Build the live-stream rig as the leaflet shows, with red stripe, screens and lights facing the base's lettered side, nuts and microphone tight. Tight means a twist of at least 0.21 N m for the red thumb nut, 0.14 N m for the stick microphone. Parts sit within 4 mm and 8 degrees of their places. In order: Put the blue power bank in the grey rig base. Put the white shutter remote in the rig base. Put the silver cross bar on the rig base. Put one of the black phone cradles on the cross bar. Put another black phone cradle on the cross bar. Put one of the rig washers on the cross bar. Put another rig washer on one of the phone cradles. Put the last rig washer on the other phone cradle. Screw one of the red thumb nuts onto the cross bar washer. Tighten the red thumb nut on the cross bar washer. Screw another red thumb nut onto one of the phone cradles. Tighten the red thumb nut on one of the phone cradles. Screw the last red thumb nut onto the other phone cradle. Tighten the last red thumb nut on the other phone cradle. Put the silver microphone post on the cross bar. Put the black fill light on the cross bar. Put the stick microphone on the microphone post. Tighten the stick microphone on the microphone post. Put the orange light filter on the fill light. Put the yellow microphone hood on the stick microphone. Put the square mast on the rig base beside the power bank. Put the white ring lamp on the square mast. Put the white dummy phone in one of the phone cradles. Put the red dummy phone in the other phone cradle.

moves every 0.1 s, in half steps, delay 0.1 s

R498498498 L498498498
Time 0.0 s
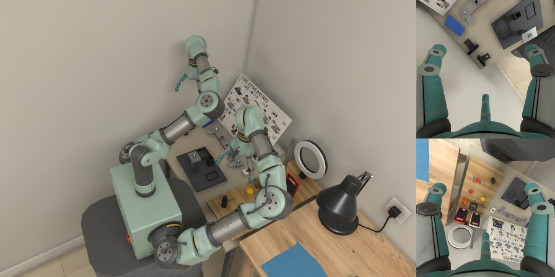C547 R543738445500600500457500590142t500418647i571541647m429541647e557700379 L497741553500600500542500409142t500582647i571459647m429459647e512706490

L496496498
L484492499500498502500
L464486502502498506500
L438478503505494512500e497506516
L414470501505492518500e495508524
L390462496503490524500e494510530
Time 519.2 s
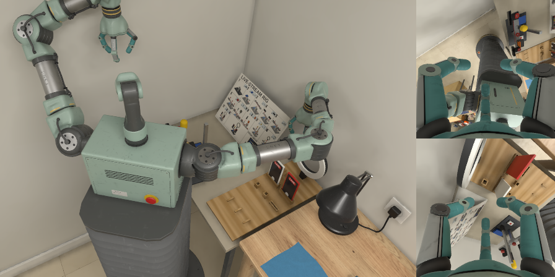C547 R617754502498600500413498451047t500468647i527516646m473516647e599694434 L428668510500600499583500555059t500538639i532481639m468481639e367640491

R589524481502498498500
R553536487
R524536493
R504524498
R500512498500500498500
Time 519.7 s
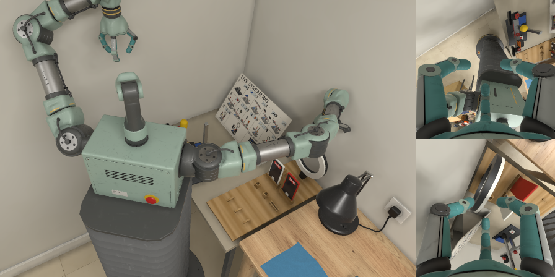C547 R634759499499600500414499450047t500469647i527516646m473516647e598696438 L428668510500600499583501555059t500538639i532481639m468481639e367640491

hold
hold
Rt500499499
hold
hold
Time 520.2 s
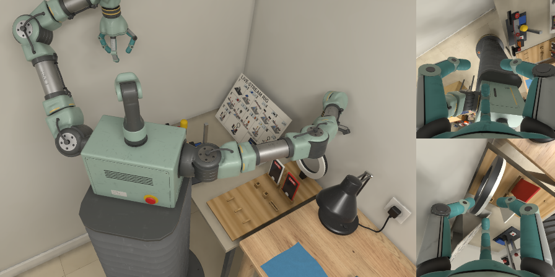C547 R635761499500600500414500450046t500469647i527516646m473516647e598697438 L428668510500600499583500555059t500538639i532481639m468481639e367640491

Rt500497500
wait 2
R498510500
R498524498498498502500t500496501
R498536498
R498540500498498502500
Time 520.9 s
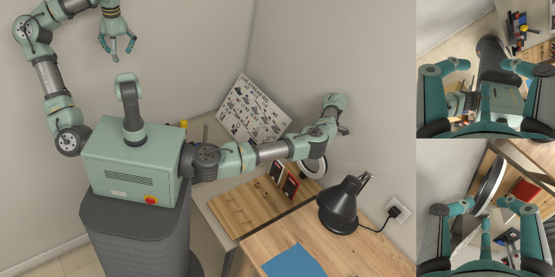C547 R635763499500600500414500449047t500468646i527516646m473516647e598698438 L428668510500600499583500555059t500538639i532481639m468481639e367640491

R498536500
R498532498
R498522498
hold
hold
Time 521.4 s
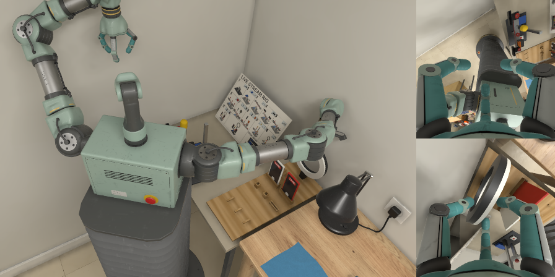C547 R635770499500600500414500449048t500467647i527516646m473516647e598701439 L428668510500600499583500555059t500538639i532481639m468481639e367640491

Rt500499500
Rt500504500i497498500m505497499
Rt500505500i496498500
Rt500505500m505497500
Rt500505500i496498500m504497500
Rt500505500i496498500m504498500
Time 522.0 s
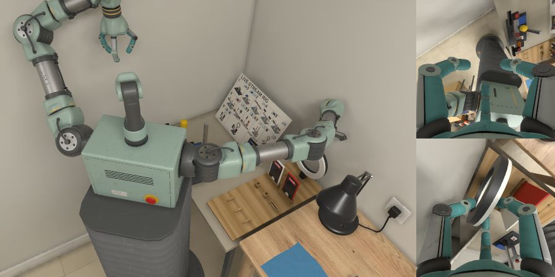C547 R635771499500600500414500449039t500472647i524514646m477513647e598701439 L428668510500600499583501555059t500538639i532481639m468481639e367640491

Rt500505500i496498500m505497500
Rt500505500i496498500m505497500
R496496496500498500500t500500499i496497500m500499500
R496496498t500500499i496497500
Ri495497500m499500499
